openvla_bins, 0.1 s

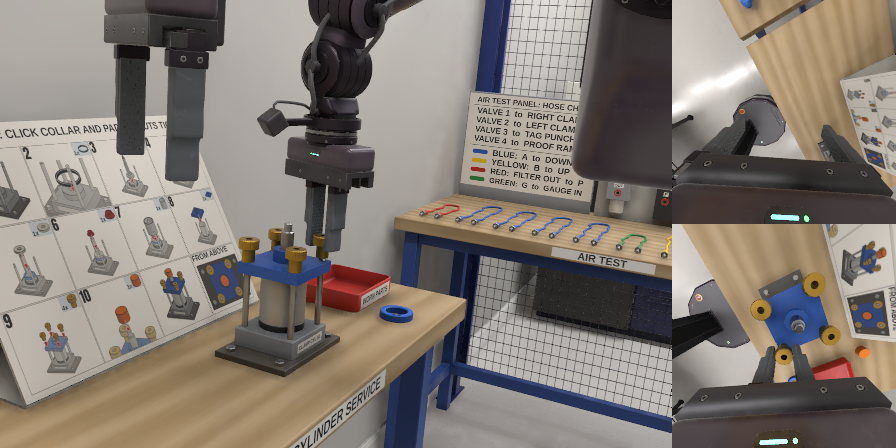R -16 18 908, -8 97 22, -68 -21 70, 23. L -132 -54 530, -8 97 22, -51 -22 83, 110. Base. Camera 358, 8 -97 -21

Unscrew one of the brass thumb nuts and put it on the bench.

128 128 128 131 88 119 1 128 128 128 128 128 128 255 128 128 128
